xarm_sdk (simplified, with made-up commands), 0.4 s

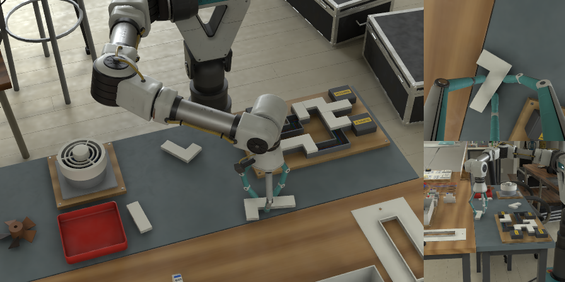R 575 -8 15, 0 0 -100, -98 19 0, 39, tips 0 -27 199, 22 14 199, -21 14 199. Camera 1679 -414 1372, -69 17 -70, 27 96 -3
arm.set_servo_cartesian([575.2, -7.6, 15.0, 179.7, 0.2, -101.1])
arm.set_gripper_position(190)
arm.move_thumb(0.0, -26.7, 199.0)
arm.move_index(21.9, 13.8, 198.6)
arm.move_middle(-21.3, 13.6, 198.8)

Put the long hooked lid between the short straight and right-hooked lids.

arm.set_servo_cartesian([574.2, -8.0, 26.8, 179.8, -0.2, -100.6])
arm.set_gripper_position(117)
arm.move_thumb(0.0, -20.3, 197.8)
arm.move_index(18.2, 9.5, 197.6)
arm.move_middle(-18.3, 9.0, 197.8)
